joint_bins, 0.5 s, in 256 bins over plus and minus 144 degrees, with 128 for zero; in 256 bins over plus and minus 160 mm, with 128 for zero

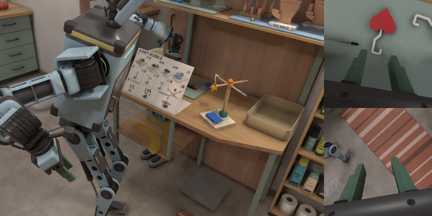R joints 118 141 -83 111 111 -94 121, 116 -609 285, 39 25 -89, 55 -83 0, 42. L joints 81 95 -94 75 -71 75 37, 250 677 92, -11 -21 -97, -90 45 0, 36. Torso joints 485. Base. Camera 436 -1163 900, -10 84 -53, 98 17 8

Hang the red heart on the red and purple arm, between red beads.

128 128 128 128 128 128 128 98 123 121 124 117 136 127 120 83 128 128 128 128
